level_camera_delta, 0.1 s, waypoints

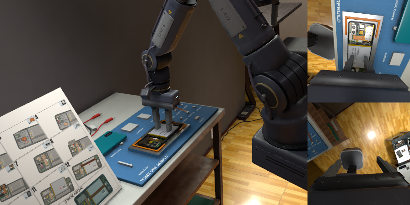R 375 292 1320, 0 100 0, 82 0 57, 110. L -22 511 1005, 0 100 0, -85 0 53, 31. Base. Camera 557, -4 39 92, 99 10 0

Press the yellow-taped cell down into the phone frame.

R500500500 L501509500500501500500 B500500500
